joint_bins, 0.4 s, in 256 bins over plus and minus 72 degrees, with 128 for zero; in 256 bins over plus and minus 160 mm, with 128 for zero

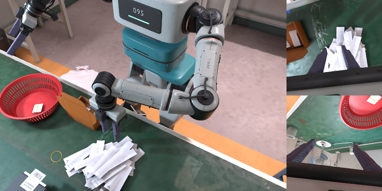R joints 103 83 -92 133 -127 93 -98, 457 -439 273, 58 -43 -70, 59 81 -1, 128. L joints 72 29 -77 98 -107 96 -113, 463 105 92, 3 0 -100, -1 100 0, 48. Torso joints 328. Base. Camera 797 526 881, -53 -41 -74, -61 79 -1

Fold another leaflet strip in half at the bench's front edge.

128 128 128 128 128 128 128 255 132 126 128 96 132 125 91 97 128 128 128 128
